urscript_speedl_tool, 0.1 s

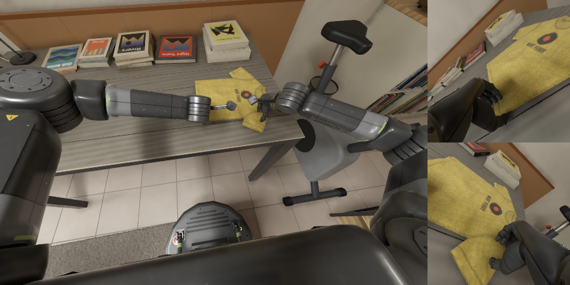R 208 489 405, 0 100 0, 3 0 100, 38, tips 15 20 125, 21 73 125, 4 73 125, -12 74 122, -28 76 109. L -45 488 392, -1 100 9, 14 9 -99, 33, tips 15 -23 124, 21 -71 125, 4 -71 125, -12 -71 122, -27 -74 109. Base. Head -9 52. Camera 1245, 0 88 48, 100 0 0

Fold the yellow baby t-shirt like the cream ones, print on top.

speedl(in_tool([0.001, 0.005, 0.002, 0.00, 0.00, 0.00]), a=5) # right
rq_move(166) # right
set_thumb([0.000, 0.032, -0.001]) # right
set_index([0.000, -0.025, 0.000]) # right
set_middle([0.000, -0.029, -0.003]) # right
set_ring([0.000, -0.025, 0.000]) # right
set_little([-0.001, -0.032, 0.000]) # right
speedl(in_tool([-0.002, -0.010, 0.002, 0.09, -0.03, 0.00]), a=5) # left
rq_move(177) # left
set_thumb([0.001, -0.025, 0.000]) # left
set_index([0.000, 0.025, 0.000]) # left
set_middle([0.000, 0.025, 0.000]) # left
set_ring([0.000, 0.025, 0.000]) # left
set_little([0.000, 0.024, 0.000]) # left
set_base([0.000, 0.000, 0.00])
set_head([0.00, 0.00])
